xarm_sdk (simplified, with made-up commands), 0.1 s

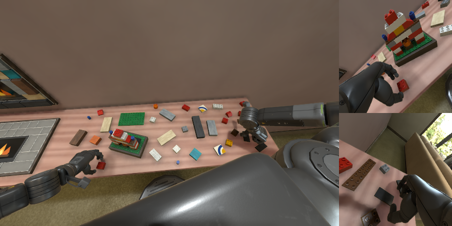R 175 -546 33, 0 0 -100, -51 -86 0, 27, tips 16 18 106, 16 76 108, 6 44 75, -10 40 66, -22 39 60. L 310 252 52, 0 0 -100, -90 43 -1, 43, tips 15 -18 124, 24 -75 125, 6 -76 125, -10 -40 66, -22 -39 60. Base. Head -20 54. Camera 59 -26 663, 55 -20 -81, -34 -94 0
right.set_servo_cartesian([175.2, -546.2, 33.4, -180.0, 0.0, -30.7])
right.set_gripper_position(237)
right.move_thumb(15.9, 18.1, 106.4)
right.move_index(16.5, 76.2, 107.7)
right.move_middle(6.0, 43.6, 74.7)
right.move_ring(-9.6, 40.4, 66.4)
right.move_little(-21.6, 39.0, 59.8)
left.set_servo_cartesian([310.0, 252.1, 52.1, -179.7, 0.0, -115.5])
left.set_gripper_position(383)
left.move_thumb(14.9, -17.5, 124.2)
left.move_index(23.9, -75.5, 125.1)
left.move_middle(6.1, -76.1, 125.4)
left.move_ring(-10.0, -40.1, 66.5)
left.move_little(-21.6, -39.1, 60.0)
base.move(0.0, 0.0, 0.0)
head.move(-20.0, 54.0)

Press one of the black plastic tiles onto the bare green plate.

right.set_servo_cartesian([175.5, -547.0, 28.1, -180.0, -0.1, -31.0])
right.set_gripper_position(240)
right.move_thumb(15.9, 18.1, 106.3)
right.move_index(16.5, 76.3, 107.7)
right.move_middle(6.0, 43.6, 74.2)
right.move_ring(-9.6, 40.6, 65.6)
right.move_little(-21.4, 39.0, 60.0)
left.set_servo_cartesian([310.5, 251.1, 48.3, -179.9, 0.0, -115.5])
left.set_gripper_position(381)
left.move_thumb(15.0, -17.2, 124.0)
left.move_index(23.9, -75.7, 125.0)
left.move_middle(6.0, -75.8, 125.9)
left.move_ring(-9.8, -40.2, 66.1)
left.move_little(-21.4, -39.1, 60.0)
base.move(0.0, -0.1, 0.0)
